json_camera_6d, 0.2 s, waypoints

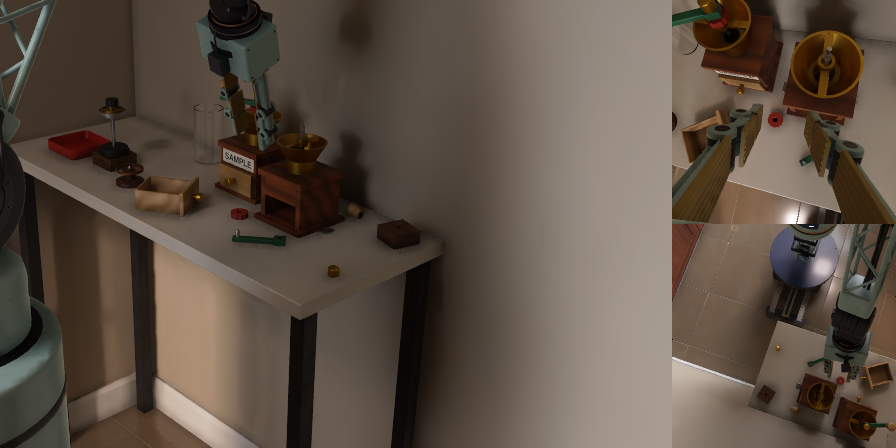R -156 -179 1793, 5 66 75, 75 47 -47, 56. Camera 778, 5 -91 -41
{"arm": {"position": [-0.156, -0.179, 1.793], "rotation": [0.658, -0.585, 0.474, 0.751, 0.466, -0.467], "gripper": 0.056}}

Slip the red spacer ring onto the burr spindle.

{"arm": {"position": [-0.160, -0.173, 1.796], "rotation": [0.673, -0.587, 0.450, 0.736, 0.469, -0.488], "gripper": 0.056}}
